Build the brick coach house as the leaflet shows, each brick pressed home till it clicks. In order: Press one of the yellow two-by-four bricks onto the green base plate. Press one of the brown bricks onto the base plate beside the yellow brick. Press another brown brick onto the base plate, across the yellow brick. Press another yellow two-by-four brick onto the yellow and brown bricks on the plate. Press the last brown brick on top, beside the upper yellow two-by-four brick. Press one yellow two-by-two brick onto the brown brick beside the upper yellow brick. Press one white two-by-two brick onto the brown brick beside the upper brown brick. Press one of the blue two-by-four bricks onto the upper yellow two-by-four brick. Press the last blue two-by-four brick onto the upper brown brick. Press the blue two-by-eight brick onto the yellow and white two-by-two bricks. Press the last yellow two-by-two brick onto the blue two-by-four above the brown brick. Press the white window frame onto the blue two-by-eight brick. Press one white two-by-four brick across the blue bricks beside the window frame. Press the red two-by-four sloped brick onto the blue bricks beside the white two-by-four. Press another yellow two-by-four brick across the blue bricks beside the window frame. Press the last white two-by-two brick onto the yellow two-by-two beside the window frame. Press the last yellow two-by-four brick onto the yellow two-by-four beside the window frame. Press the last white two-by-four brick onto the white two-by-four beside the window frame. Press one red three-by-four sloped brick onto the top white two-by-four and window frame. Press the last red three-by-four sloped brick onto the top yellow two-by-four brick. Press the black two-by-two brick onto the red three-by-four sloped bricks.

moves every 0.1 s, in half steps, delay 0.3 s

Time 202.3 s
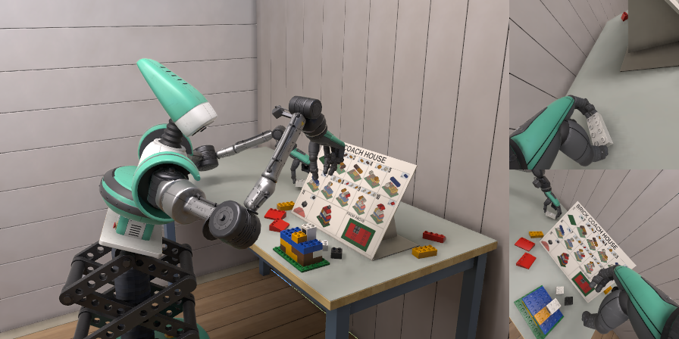C517 R544597561500600501568500573044t515517624i524577625m506577625r490540566l478539560e487613510 L548653712501600500404501529058t515488625i524416625m506416625r490459558l479460553e448635736

L436452424499562502500t502472495i499514499m499515497r500499499l500499499
L434454425499564502500t502467493i499517498m499517496r500498500
L431456428499566502500t503464492i499518498m499518496
L430460430499566502500
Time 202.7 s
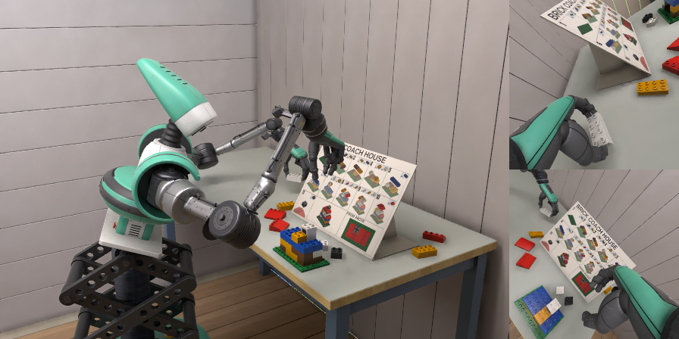C517 R544598561500600501568500573044t515517624i524577625m506577625r490540566l478539560e487613510 L539645700501600500418501558058t515489624i524416625m507416625r490458556l478459551e448634737

L428462432499568502500
L427464434499568502500
L429466436499568502500t502465492
L428466438499566502500e528482489
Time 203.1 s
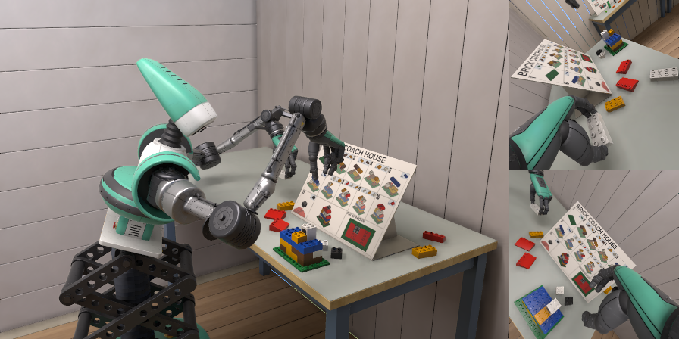C517 R544598561500600501568500573044t515517624i524577625m506577625r490540566l478539560e487613510 L525636686501600501451500587058t515488624i524416625m506416625r490457556l478458551e450633736

L433470444499560502500t502466492i499517498m500517496e522470496
L441472452499552502500e516466501
L455480462499542504500t503467493e518476497
L468486474499530502500e514484496
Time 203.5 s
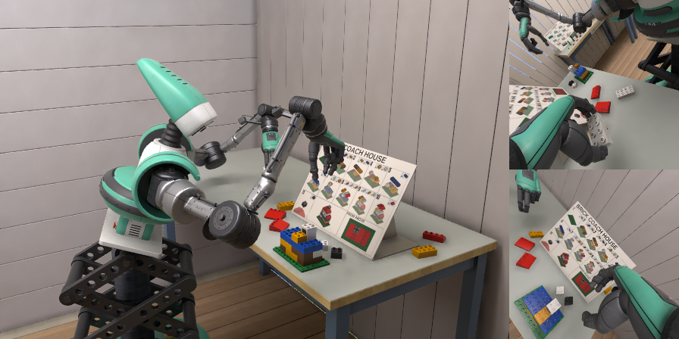C517 R544598561500600501568500573044t515517624i524577625m506577625r490540566l478539560e487613510 L511630674501600501495499600058t515488624i524416625m506416625r490456556l478458551e456632733

L482492484499518502500t503468493i498516498e507492498
L490496493t503469494m499516497
Li499515499
Lt502470494m500515497
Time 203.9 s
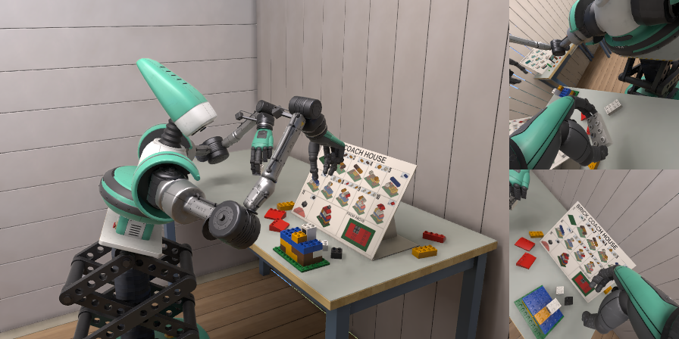C517 R544598561500600501568500573044t515517624i524577625m506577625r490540566l478539560e487613510 L502626667501600501521499598058t515488624i524416625m507416625r490456556l478458551e459627733

hold
hold
B503495500
B508486500
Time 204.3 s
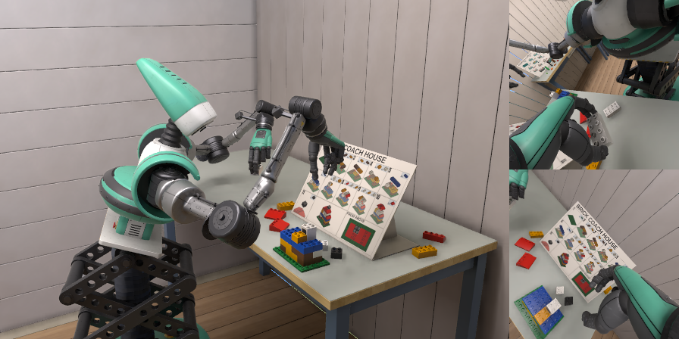C517 R544598561500600501568500573044t515517624i524577625m506577625r490540566l478539560e486613510 L502626667500600501523499597058t515489624i524416625m507416625r490456556l478458551e459626733

B515474501
B521463501
B526454501
B530447502
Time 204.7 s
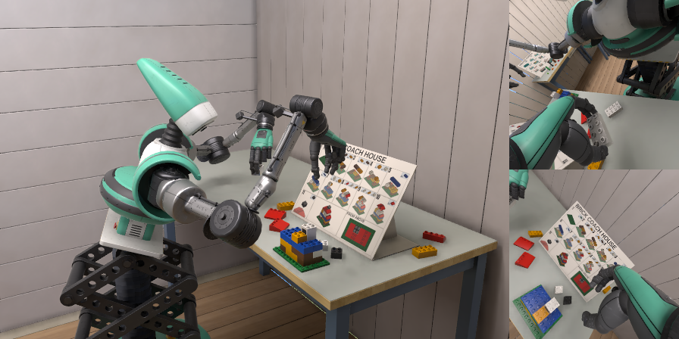C517 R545597559500600500568500573044t515517624i524577625m506577625r490540566l478539560e488613508 L503626665500600500523500597058t515489624i524416625m507416625r490456556l478458551e461626731

B533443502
B535440502
B535438501
B534439502
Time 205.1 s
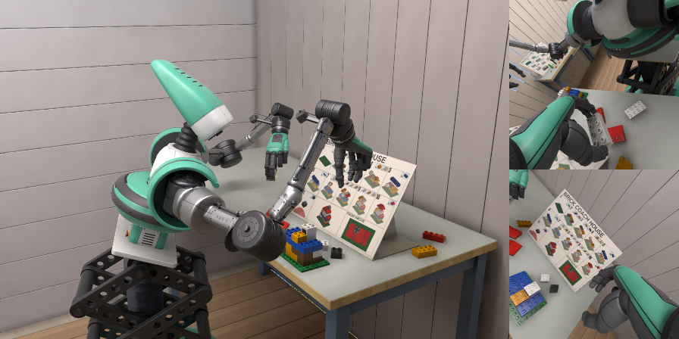C517 R560597542500600501568500574044t515517624i524577625m506577625r490540566l478539560e501613494 L517626648500600501522499597058t515489624i524416625m507416625r490456556l478458551e473626716

B533442502
B530448502
B526454501
B521463501
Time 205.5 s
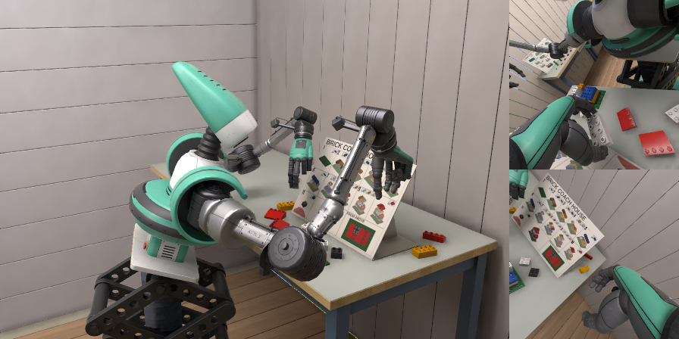C517 R579598521500600501567500574044t515517624i524577625m506577625r490540566l478539560e519613473 L535626627500600501522499598058t515489624i524416625m507416625r490456556l478458551e491626695

B516473501
B509484500
hold
hold
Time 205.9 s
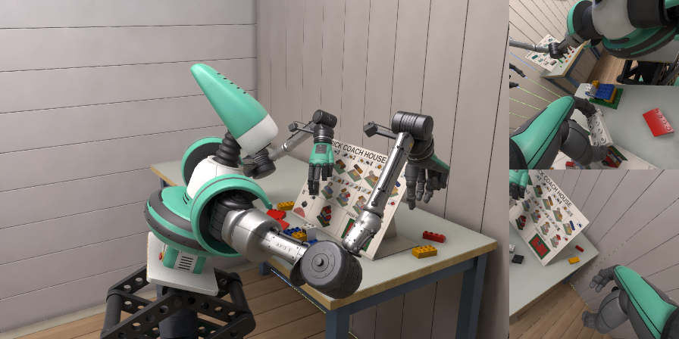C517 R592598506499600501567500574044t515517624i524577625m506577625r490540566l478539560e534613457 L549626612500600501522499598058t515489624i524416625m507416625r490456556l478458551e504626679

hold
hold
hold
hold
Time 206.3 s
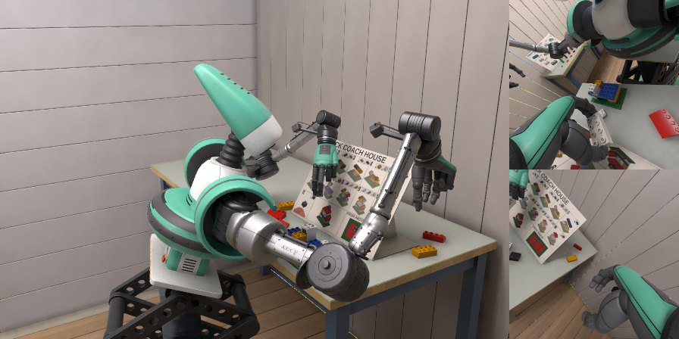C517 R593597505500600501567500574044t515517624i524577625m506577625r490540566l478539560e537613453 L550626610500600501522499598058t515489624i524416625m507416625r490456556l478458551e507626675

hold
hold
L494494490500512500500e507490498
L489490480500524500500e516478496
